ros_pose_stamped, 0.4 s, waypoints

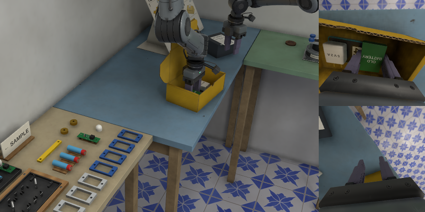R 400 -170 130, 0 0 -100, -89 -46 0, 40. L 229 55 29, 0 0 -100, -67 74 0, 54. Base. Camera -1153 559 913, 81 -22 -54, -23 -97 4
right_pose: {position: {x: 0.3997, y: -0.1701, z: 0.1302}, orientation: {x: 0.854, y: -0.520, z: 0.001, w: 0.000}}
right_gripper: {position: 0.0399}
left_pose: {position: {x: 0.2288, y: 0.0545, z: 0.0286}, orientation: {x: 0.360, y: -0.933, z: -0.001, w: 0.000}}
left_gripper: {position: 0.0540}
base: {forward: 0.0000, left: 0.0000, turn_left: 0.000}

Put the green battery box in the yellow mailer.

left_pose: {position: {x: 0.2287, y: 0.0546, z: 0.0289}, orientation: {x: 0.360, y: -0.933, z: -0.001, w: 0.000}}
left_gripper: {position: 0.0650}
base: {forward: 0.0001, left: 0.0000, turn_left: 0.000}
